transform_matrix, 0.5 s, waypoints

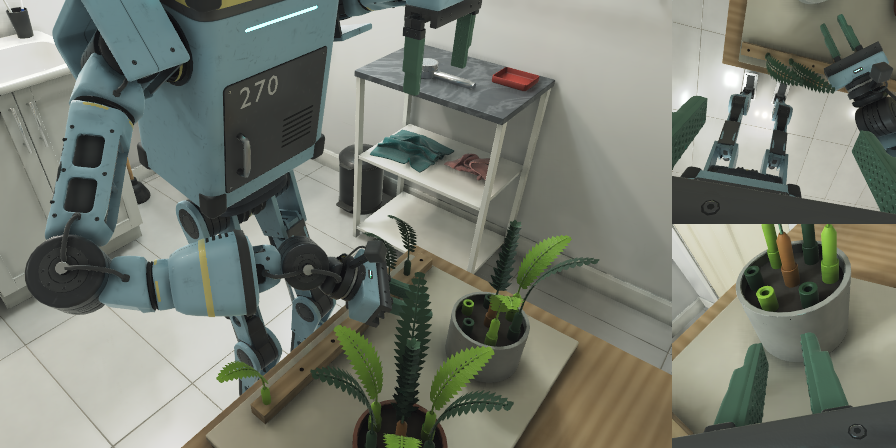R 503 -116 115, 67 58 -46, 65 -76 0, 26. L 431 -28 455, 0 0 -100, 0 -100 0, 110. Base. Camera 770 -639 730, -51 60 -62, 76 65 0
right matrix: 0.353 0.655 0.669 0.503 0.302 -0.756 0.581 -0.116 0.886 -0.003 -0.464 0.115; gripper: 0.026
left matrix: 1.000 0.000 -0.001 0.431 0.000 -1.000 -0.003 -0.028 -0.001 0.003 -1.000 0.455; gripper: 0.110
base: 0.000 0.000 0.000

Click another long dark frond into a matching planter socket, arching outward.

right matrix: 0.293 0.779 0.554 0.378 0.374 -0.626 0.684 -0.084 0.880 0.006 -0.475 0.060
left matrix: 1.000 0.000 -0.001 0.431 0.000 -1.000 -0.002 -0.028 -0.001 0.002 -1.000 0.455
